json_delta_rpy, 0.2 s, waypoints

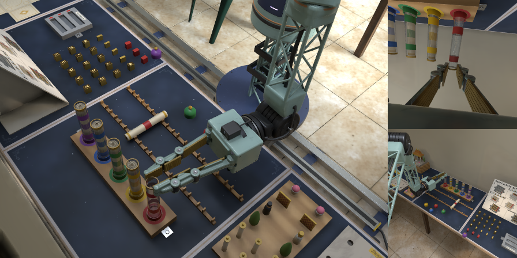R 964 379 180, 99 -15 0, 15 99 0, 28. Base. Camera 1202 711 896, -43 -43 -79, -75 66 5

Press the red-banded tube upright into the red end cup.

{"arm": {"position": {"x": 0.0, "y": 0.0, "z": -18.0}, "rotation": {"roll": 0.6, "pitch": 0.3, "yaw": -0.1}, "grip": 0.11}, "base": {"forward": -0.1, "left": 0.4, "turn_left": 0.0}}
